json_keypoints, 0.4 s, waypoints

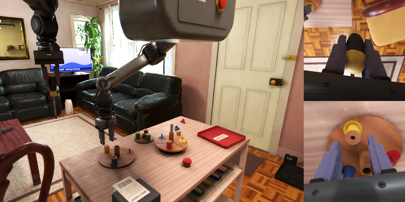R 431 1 882, 0 0 -100, 4 -100 0, 43. L 431 220 1203, 1 0 -100, 21 98 0, 27. Base. Camera -352 436 1330, 70 -67 -27, -69 -72 1
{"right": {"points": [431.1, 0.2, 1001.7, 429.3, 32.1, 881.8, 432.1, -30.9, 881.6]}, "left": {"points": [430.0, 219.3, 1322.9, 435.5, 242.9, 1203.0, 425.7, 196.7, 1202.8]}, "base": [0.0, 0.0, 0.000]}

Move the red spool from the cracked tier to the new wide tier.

{"right": {"points": [384.0, -49.7, 1031.3, 383.7, -18.8, 911.2, 383.5, -81.8, 911.5]}, "left": {"points": [429.8, 218.7, 1323.0, 434.3, 237.7, 1203.1, 426.4, 200.6, 1202.9]}, "base": [-0.1, -0.2, 0.000]}
